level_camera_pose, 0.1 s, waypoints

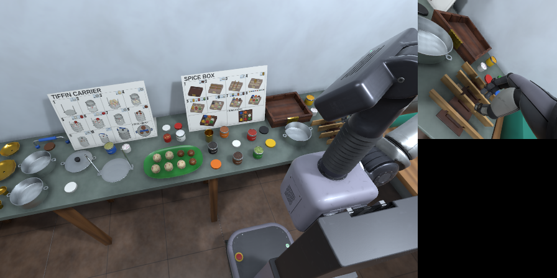R 637 799 723, 0 100 0, -21 0 98, 20, tips 13 23 105, 20 55 105, 5 56 105, -9 34 56. Base. Camera 916, -2 78 62, 100 2 0
R659700431500600500479500598020t500500500i500500500m500500500r500500500 B500500500

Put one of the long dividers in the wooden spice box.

R663701430500600500480500598020r500500499
